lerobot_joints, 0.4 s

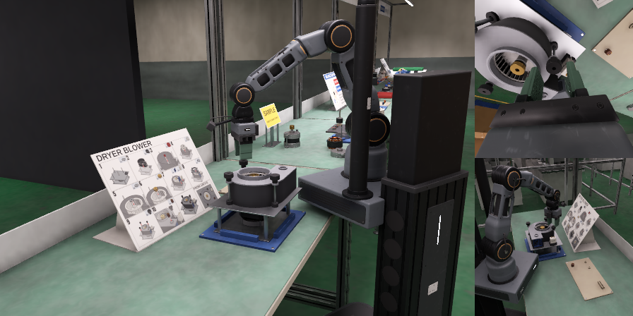R joints -68 16 109 0 55 -6, 218 388 215, 0 0 -100, 96 -27 0, 42. Torso joints 529. Base. Camera -864 1072 550, 82 -50 -26, -53 -85 -3
{"j1.pos": -67.8, "j2.pos": 15.8, "j3.pos": 108.8, "j4.pos": 0.0, "j5.pos": 55.2, "j6.pos": -6.4, "grip.pos": 45, "t1.pos": 528.7, "forward.pos": 0.0, "left.pos": 0.0, "turn_left.pos": 0.0}

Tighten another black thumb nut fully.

{"j1.pos": -67.7, "j2.pos": 17.8, "j3.pos": 109.8, "j4.pos": 0.0, "j5.pos": 52.3, "j6.pos": -6.9, "grip.pos": 3, "t1.pos": 528.8, "forward.pos": 0.1, "left.pos": 0.0, "turn_left.pos": 0.0}
